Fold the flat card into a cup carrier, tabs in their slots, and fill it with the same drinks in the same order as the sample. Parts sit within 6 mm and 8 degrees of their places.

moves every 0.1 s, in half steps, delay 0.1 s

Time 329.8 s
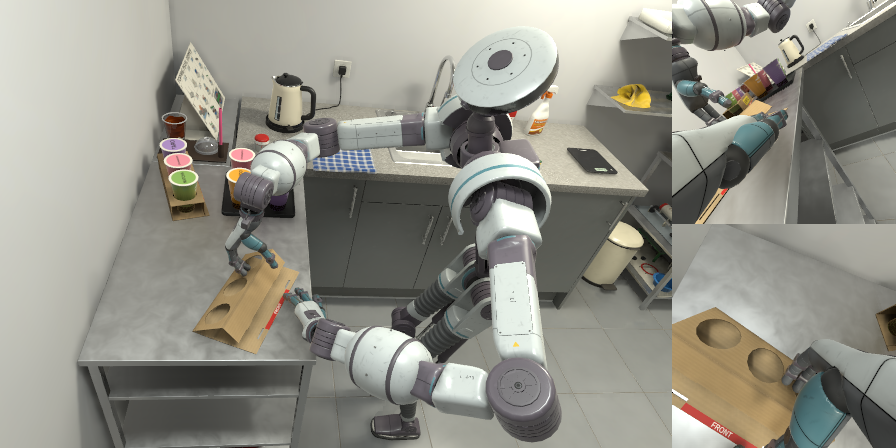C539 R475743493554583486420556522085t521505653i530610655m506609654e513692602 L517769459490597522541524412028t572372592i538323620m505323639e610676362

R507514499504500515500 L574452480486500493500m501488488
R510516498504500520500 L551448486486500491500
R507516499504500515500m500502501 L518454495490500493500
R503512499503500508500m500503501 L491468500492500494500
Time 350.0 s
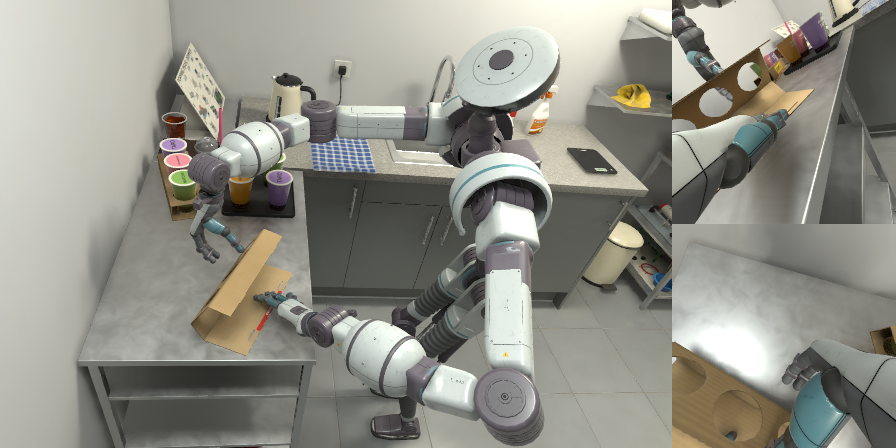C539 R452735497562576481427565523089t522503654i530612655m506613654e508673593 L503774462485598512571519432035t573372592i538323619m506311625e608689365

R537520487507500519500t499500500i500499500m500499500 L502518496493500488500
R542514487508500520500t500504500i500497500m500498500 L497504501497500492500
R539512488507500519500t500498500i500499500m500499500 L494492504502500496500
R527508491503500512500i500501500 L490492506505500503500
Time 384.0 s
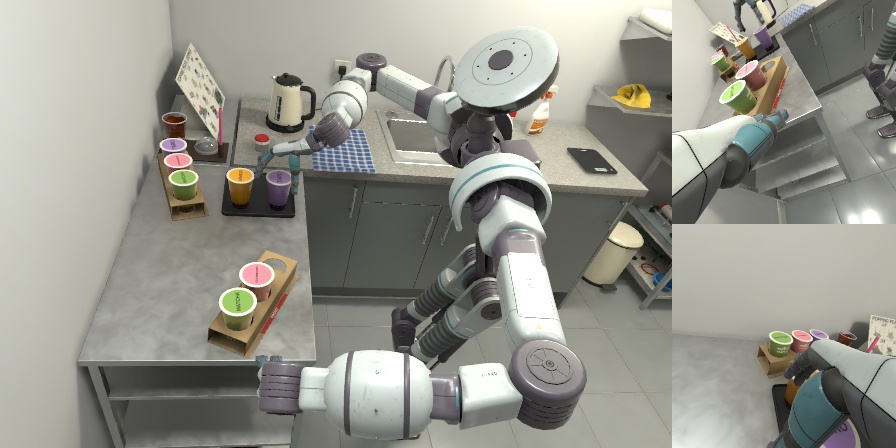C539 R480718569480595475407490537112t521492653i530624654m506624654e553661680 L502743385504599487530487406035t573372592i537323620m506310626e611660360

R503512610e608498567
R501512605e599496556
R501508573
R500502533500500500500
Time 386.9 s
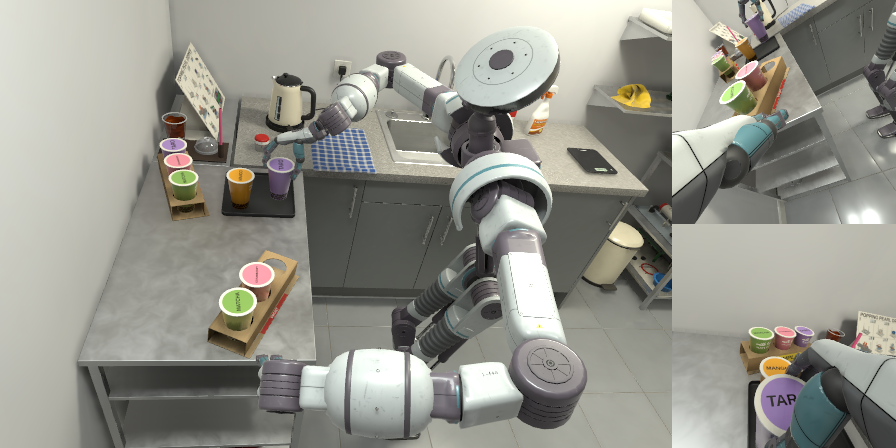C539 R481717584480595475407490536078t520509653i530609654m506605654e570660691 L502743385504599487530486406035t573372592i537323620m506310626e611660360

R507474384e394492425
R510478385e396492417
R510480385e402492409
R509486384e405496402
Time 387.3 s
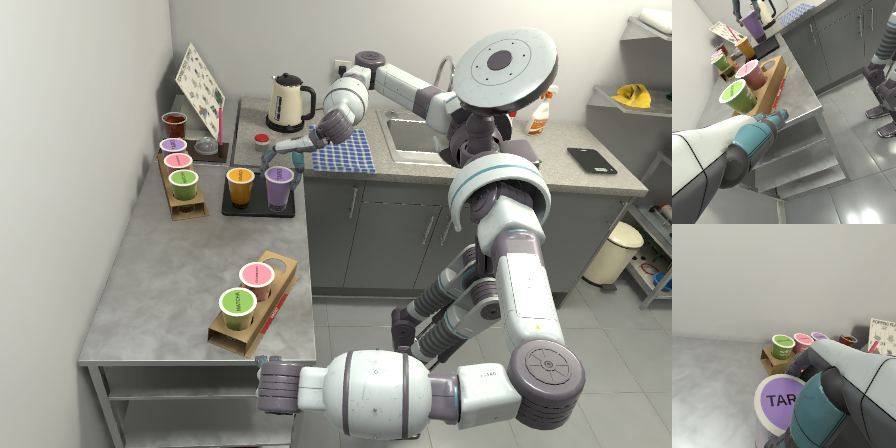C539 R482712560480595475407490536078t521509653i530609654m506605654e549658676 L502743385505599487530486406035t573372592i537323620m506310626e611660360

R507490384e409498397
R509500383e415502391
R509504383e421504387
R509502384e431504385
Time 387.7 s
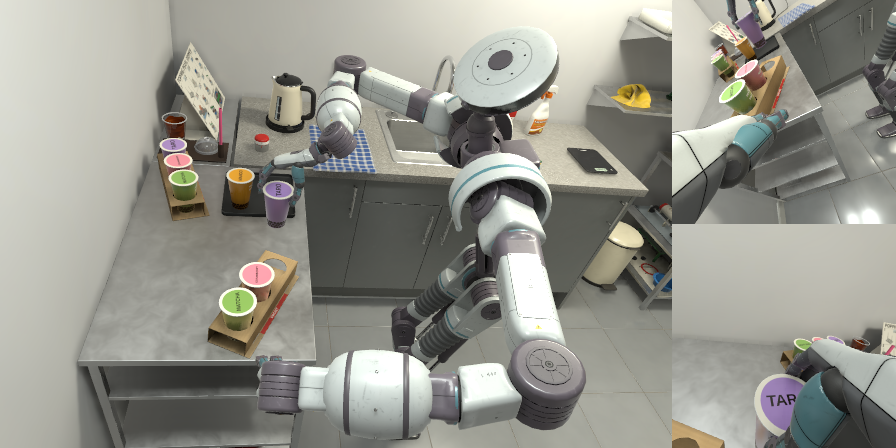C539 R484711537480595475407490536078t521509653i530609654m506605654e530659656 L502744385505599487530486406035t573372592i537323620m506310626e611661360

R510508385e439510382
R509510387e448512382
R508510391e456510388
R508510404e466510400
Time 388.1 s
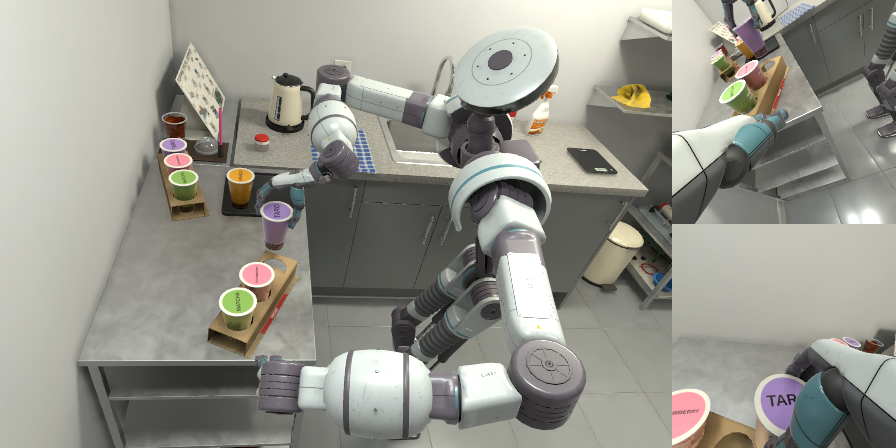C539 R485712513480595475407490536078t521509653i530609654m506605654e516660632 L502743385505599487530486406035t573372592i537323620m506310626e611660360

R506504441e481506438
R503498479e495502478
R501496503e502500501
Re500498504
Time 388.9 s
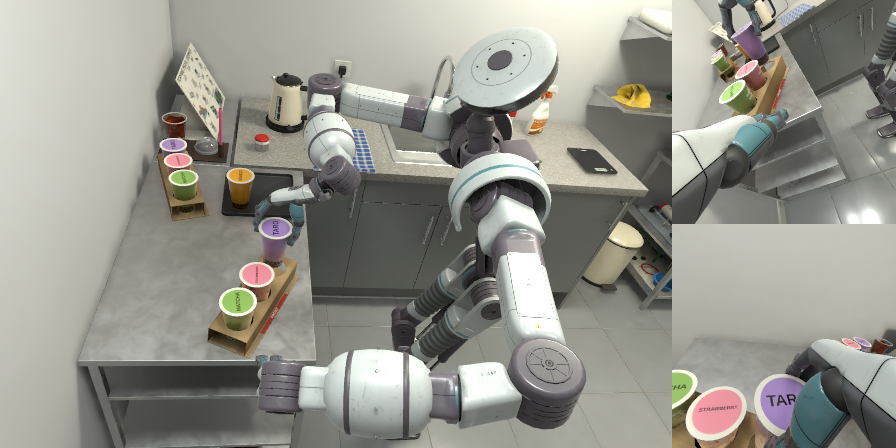C539 R486714500480595475407490536078t521509653i530609654m506605654e511662618 L502743385504599487530486406035t573372592i537323620m506310626e611660360

R501518503502500501500
R499540502504500500500
R500560500e500528491
R499562497e501530494
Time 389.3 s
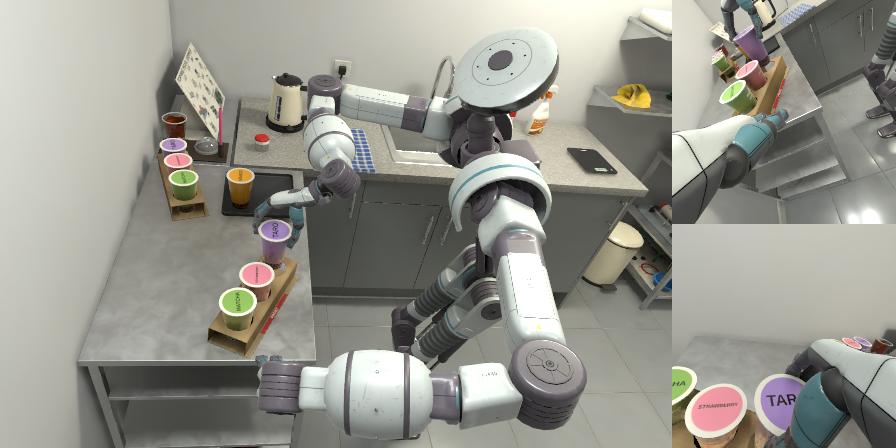C539 R486718500480595476407490535078t521509653i530609654m506605654e511664617 L502743385504599487530486406035t573372592i537323620m506310626e611660360

R501560498e502530496
R502556501e504532497
R502542501e503524499
R502532501t502511500i499494501m500498500e503516499
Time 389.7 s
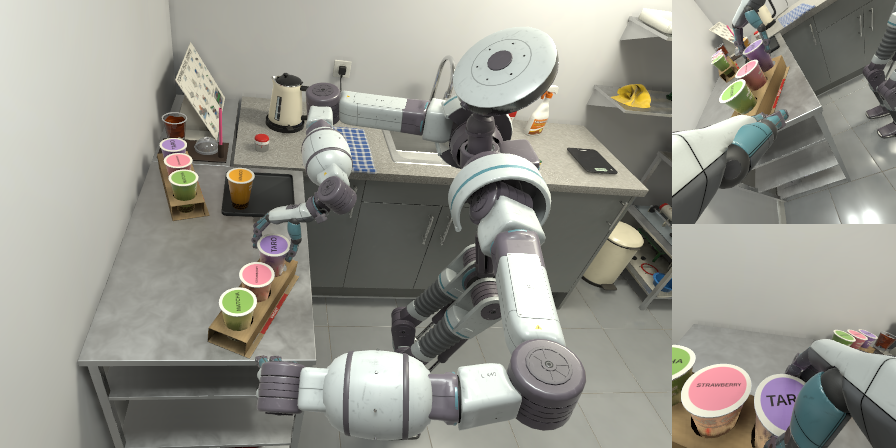C539 R486731500480595477407489535078t521509653i530609654m506605654e512670616 L502743385505599487530486406035t573372592i537323620m506310626e611660360

R502520501t501504500i500498500m500499500
R499508502t500499500i501500500m500501500
Ri501500500
Ri500501500m500501500
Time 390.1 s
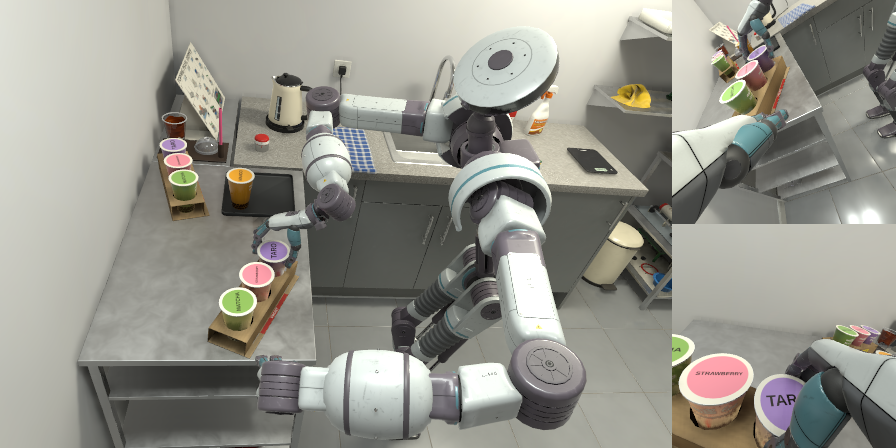C539 R486736500480595477407489535080t521508653i530610654m506605654e512673616 L502743385504599487530486406035t573372592i537323620m506310626e611660360

Rt500499500m500502500
Rt500498500i500503500m500504500
Rt500494500i500506500m500508500
Rt500489500i500509500m500510500
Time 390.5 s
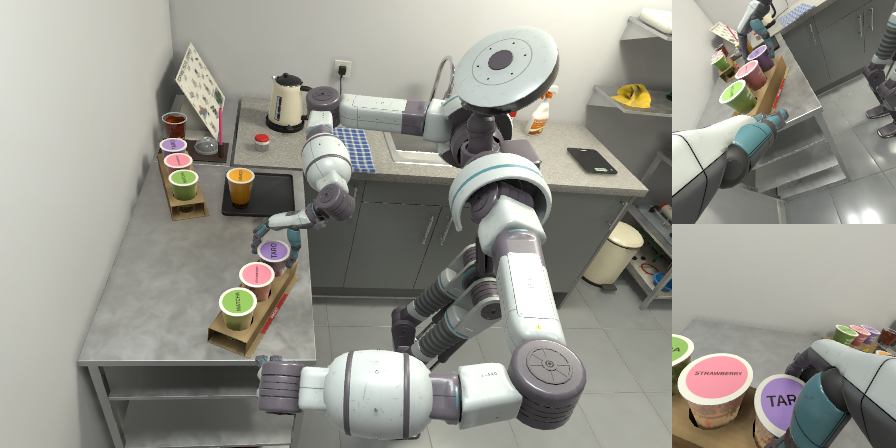C539 R486736500480595477407489535085t521505653i530613654m505609654e512673616 L502743385504599487530486406035t573372592i537323620m506310626e611660360

Ri500508500m500510500
Rt500495500i500503500
hold
R500498500
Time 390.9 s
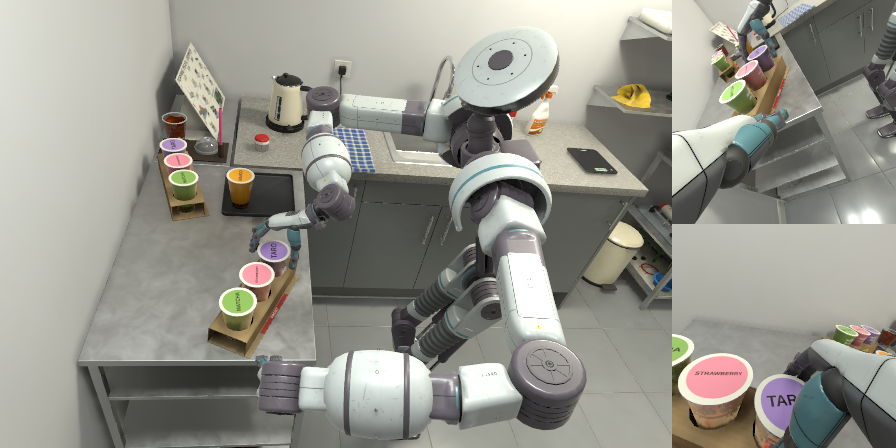C539 R486736500480595477407489535105t521495653i530621654m505619654e512673616 L502743385504599487530486406035t573372592i537323620m506310626e611660360

R500496500t501500500m500501500
R500484500t501496500i499504500m500505500
R500470500t500493499i499507500m500508500
R500444500t500491499i500508500m500509500e497468501
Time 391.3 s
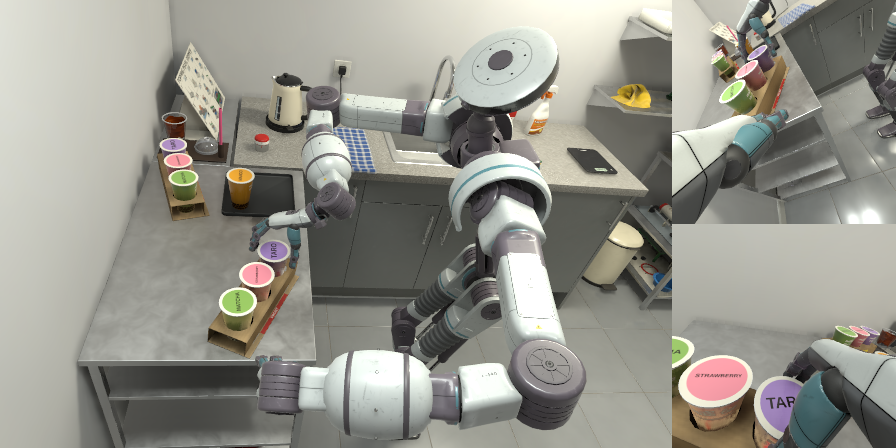C539 R486734500480595477407489535109t522493653i530623654m505623655e512672616 L502743385504599487530486406035t573372592i537323620m506310626e611660360

R502424501i500505499e496454503
R509414513e499448515
R521418530e505454531
R530428550e512460545
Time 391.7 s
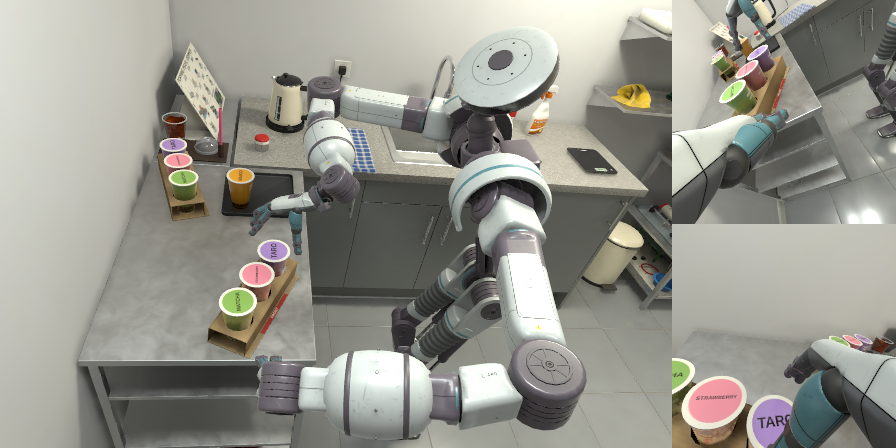C539 R486721501480595476407489535119t521486652i530627654m505630655e512665618 L502743385504599487530486406035t573372592i537323620m506310626e611660360

R537434562e517464557
R542448566e520470560
R540452561e522472557
R525468541
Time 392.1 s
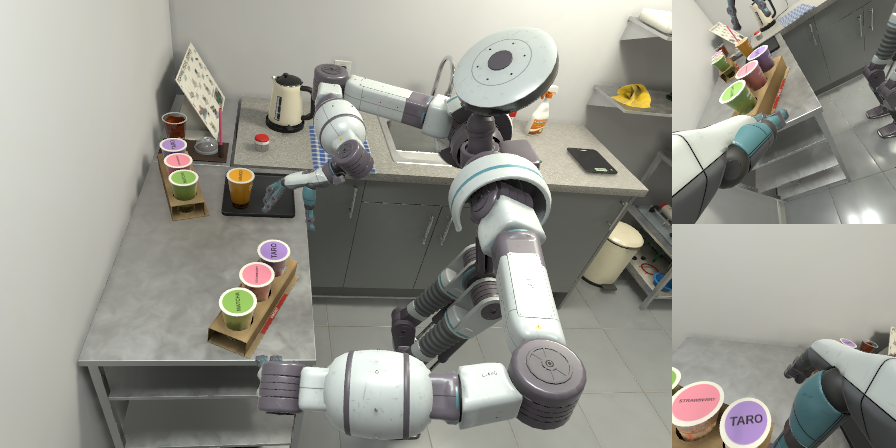C539 R495707513480595476407489535119t521486652i530626655m505630655e515657629 L502743385504599487530486406035t573372592i537323620m506310626e611660360

R510486516
hold
hold
hold
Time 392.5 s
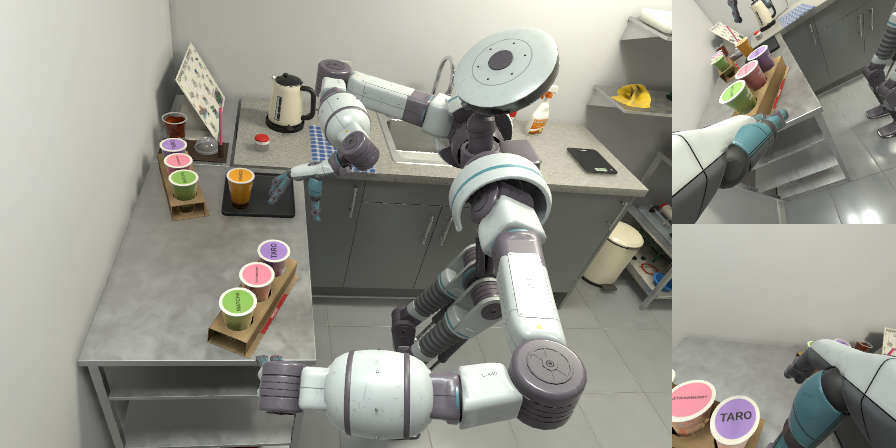C539 R497704517480595476407489535119t521486652i530626655m505630655e517655634 L502743385504599487530486406035t573372592i537323620m506310626e611660360

hold
hold
hold
R500500500
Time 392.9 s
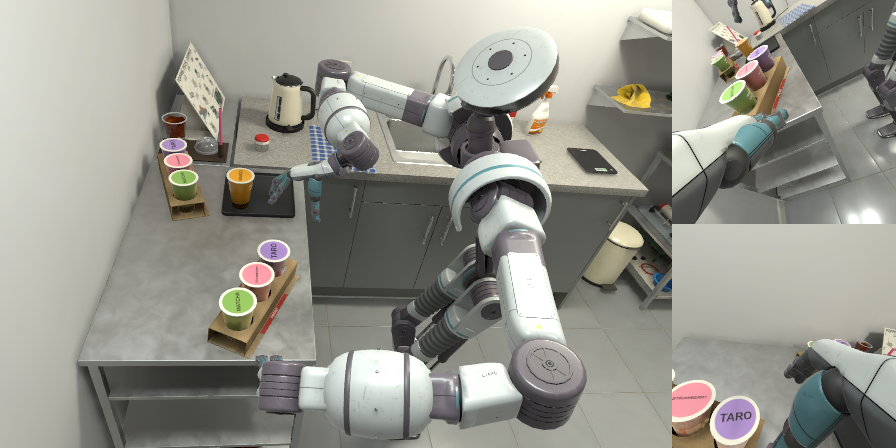C539 R497704517480595476407489535119t521486652i530626655m505630655e517655634 L502743385504599487530486406035t573372592i537323620m506310626e611660360

hold
hold
hold
hold
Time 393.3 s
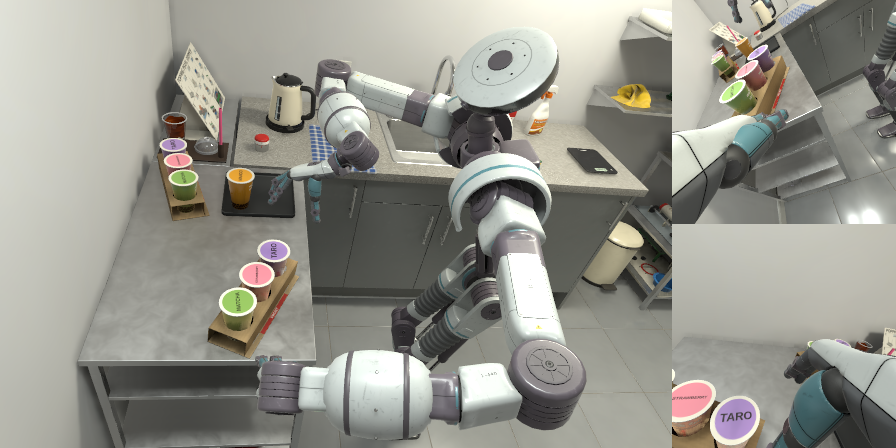C539 R497704517480595477407489535119t521486652i530626655m505630655e517655634 L502743385504599487530486406035t573372592i537323620m506310626e611660360

hold
hold
hold
hold
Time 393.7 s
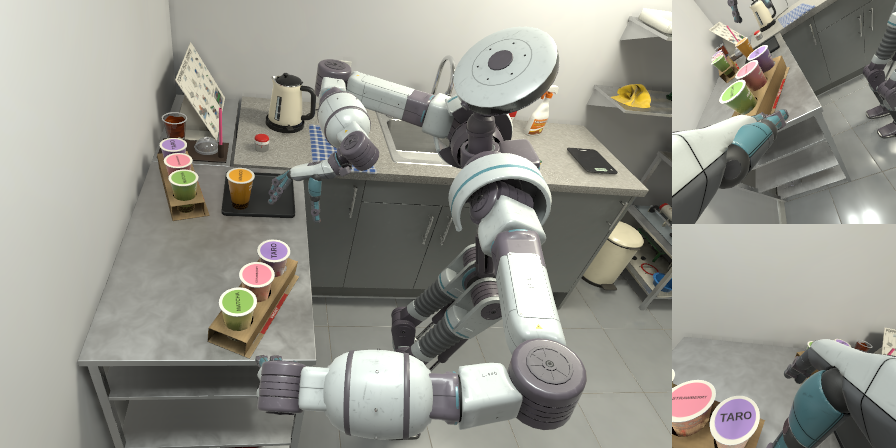C539 R497704517480595477407489535119t521486652i530626655m505630655e517655634 L502743385504599487530486406035t573372592i537323620m506310626e611660360

done
